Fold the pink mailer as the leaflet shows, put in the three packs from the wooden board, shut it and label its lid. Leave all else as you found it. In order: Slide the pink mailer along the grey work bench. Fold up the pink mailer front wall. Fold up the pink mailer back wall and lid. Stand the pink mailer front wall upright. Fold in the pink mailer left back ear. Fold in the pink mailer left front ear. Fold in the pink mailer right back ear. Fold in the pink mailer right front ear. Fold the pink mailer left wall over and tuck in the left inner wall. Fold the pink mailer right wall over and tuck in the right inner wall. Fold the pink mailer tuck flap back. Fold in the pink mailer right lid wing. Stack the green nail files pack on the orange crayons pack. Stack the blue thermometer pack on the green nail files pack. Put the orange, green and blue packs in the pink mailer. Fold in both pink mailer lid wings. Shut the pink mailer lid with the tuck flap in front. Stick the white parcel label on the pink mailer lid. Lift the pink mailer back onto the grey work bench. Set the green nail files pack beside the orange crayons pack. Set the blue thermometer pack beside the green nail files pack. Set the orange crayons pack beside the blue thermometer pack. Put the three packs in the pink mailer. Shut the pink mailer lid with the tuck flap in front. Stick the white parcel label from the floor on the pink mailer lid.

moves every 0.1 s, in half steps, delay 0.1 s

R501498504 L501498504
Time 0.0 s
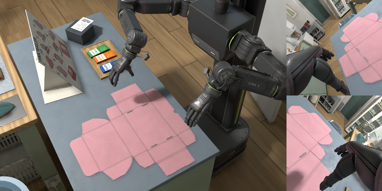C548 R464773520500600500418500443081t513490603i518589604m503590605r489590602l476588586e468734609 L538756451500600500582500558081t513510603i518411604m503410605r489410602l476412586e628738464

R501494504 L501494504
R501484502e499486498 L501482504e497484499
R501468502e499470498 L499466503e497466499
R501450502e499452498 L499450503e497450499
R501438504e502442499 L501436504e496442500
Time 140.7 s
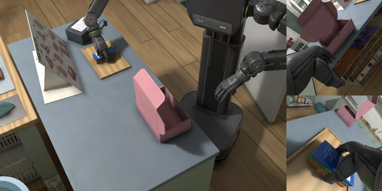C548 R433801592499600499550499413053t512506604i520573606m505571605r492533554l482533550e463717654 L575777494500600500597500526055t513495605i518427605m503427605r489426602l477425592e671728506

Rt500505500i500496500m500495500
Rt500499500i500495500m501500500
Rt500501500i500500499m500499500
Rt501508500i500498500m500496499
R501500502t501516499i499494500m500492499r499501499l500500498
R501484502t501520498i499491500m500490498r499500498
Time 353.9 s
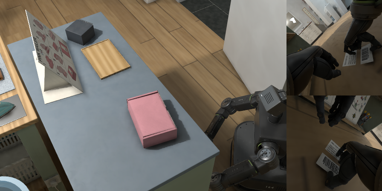C548 R555999579494600502405493531029t513511591i513568592m505537563r492534555l482533550e627956627 L538999562491595530528531409009t513472605i518450605m503451606r490450602l477448592e580935472

hold
Rt498504496
hold
hold
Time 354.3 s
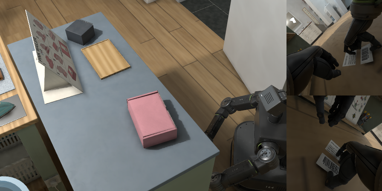C548 R555999579494600502405493531029t513511591i513568592m505537563r492534555l482533550e626956627 L538999562491595530528531409009t513472605i518450605m503451606r490450602l477448592e580935472

R491494505
hold
R491492505
hold
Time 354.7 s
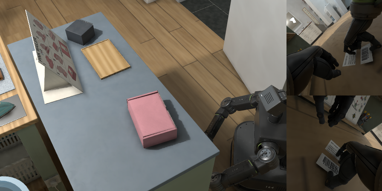C548 R555999579494600502405493531029t513511591i513568592m505537563r492534555l482533550e626956627 L538999562491595530528531409009t513472605i518450605m503451606r490450602l477448592e580935472

R493492505
hold
Rt498503497
hold
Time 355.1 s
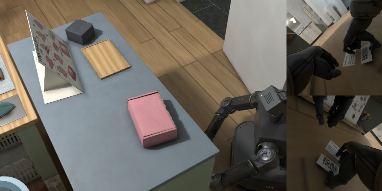C548 R555999579494600502405493531028t513511590i513568592m505537563r492534555l482533550e626956627 L538999562491595530528531409009t513472605i518450605m503451606r490450602l477448592e580935472

hold
R493494505
hold
R491492505
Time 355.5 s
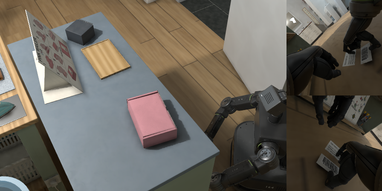C548 R555999579494600502405493531028t513511590i513568592m505537563r492534555l482533550e626956627 L538999562491595530528531409009t513472605i518450605m503451606r490450602l477448592e580935472

R491492505
R491492505
R491492505
R491492505
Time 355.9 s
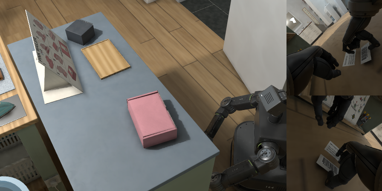C548 R555999579494600502405493531028t513511590i513568592m505537563r492534555l482533550e626955627 L538999562491595530528531409009t513472605i518450605m503451606r490450602l477448592e580935472

R491492505t498502498
hold
hold
hold
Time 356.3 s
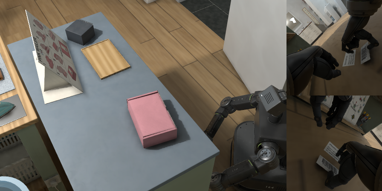C548 R555999579494600502405493531029t513511590i513568592m505537563r492534555l482533550e626955628 L538999562491595530528531409009t513472605i518450605m503451606r490450602l477448592e580935472

hold
Rt499502498
hold
hold
R495498504
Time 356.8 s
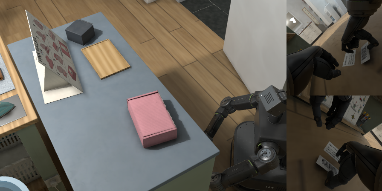C548 R555999579494600502405493531029t513511590i513568592m505537563r492534555l482533550e626955628 L538999562491595530528531409009t513472605i518450605m503451606r490450602l477448592e580935472

hold
R497500503t499501499
R500500500t500498501
Rt501497501
hold
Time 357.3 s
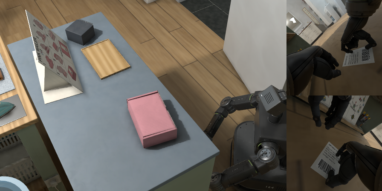C548 R554999579493600503405493531028t512511591i513568592m505537563r492534555l482533550e626955628 L538999562491595530528531409009t513472605i518450605m503451606r490450602l477448592e580935472

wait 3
R505504496
R510508494
R514512492
R514514492498500501500
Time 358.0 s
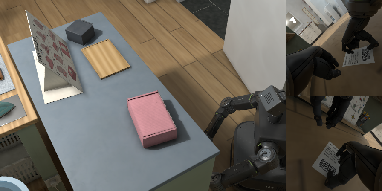C548 R555999579493600503405493531029t513511591i513568592m505537563r492534555l482533550e626956627 L538999562491595530528531409009t513472605i518450605m503451606r490450602l477448592e580935472

R511514496
R507512497
R502510499
R500510500
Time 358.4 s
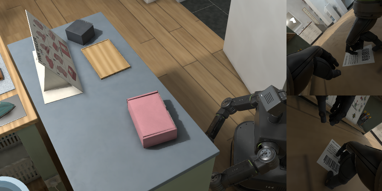C548 R557999578493600502405493531029t513511591i513568592m505537563r492534555l482533550e627957627 L538999562491595530528531409009t513472605i518450605m503451606r490450602l477448592e580935472

R496508501
R494504502
R493502503
R491502504
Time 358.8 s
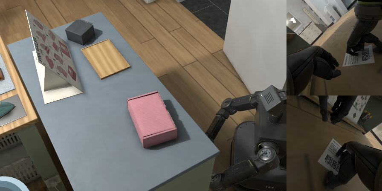C548 R556999578493600502405493531029t513510591i513568592m505537563r492534555l482533550e627957626 L538999562491595530528531409009t513472605i518450605m503451606r490450602l477448592e580935472

R489502504
R489502504
hold
hold
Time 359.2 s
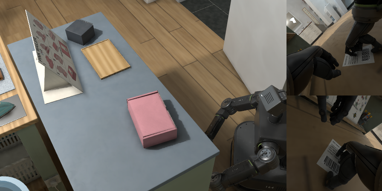C548 R555999578494600502405493531030t513509591i513568592m505537563r492534555l482533550e627957626 L538999562491595530528531409009t513472605i518450605m503451606r490450602l477448592e580935472

hold
R494502502t501503500
R494498502501500504500
R495490504505500513500t501504499
R497480503508500525500
R498476501511500534500t500505498e513506506
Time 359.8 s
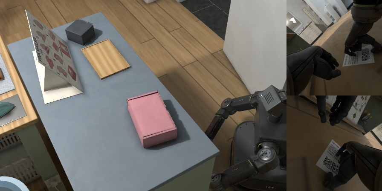C548 R555999578491600503405490531031t513508592i513568592m505537563r492534555l482533550e628957626 L538999562491595530528531409009t513472605i518450605m503451606r490450602l477448592e580935472

R500474500511500541500
R504478499514500542500t499499500
R502476499512500542500
R499474498511500541500
